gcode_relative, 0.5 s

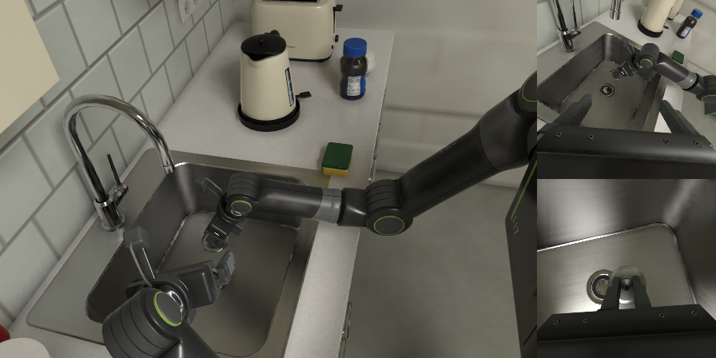R 715 -164 849, 49 -7 -87, -14 -99 0, 19. L 609 96 1110, 18 -77 -62, -91 -37 19, 110. Camera 348 437 1675, 24 -68 -69, -96 -27 -7

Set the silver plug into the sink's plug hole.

T1 G91 G1 X5.9 Y51.7 Z-46.8 A0.3 B-0.5 C0.5 S0.0
T2 G91 G1 X0.2 Y0.4 Z-0.1
